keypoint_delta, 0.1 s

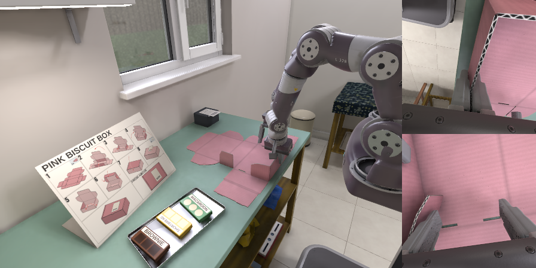R 288 556 893, -21 94 -27, -78 0 63, 94. L 285 550 753, 21 94 26, -79 0 62, 7. Base. Camera 600, -4 47 88, 100 8 0

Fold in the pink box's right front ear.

R507500475498500498499500499 L500505500507501494497501502 B500500500
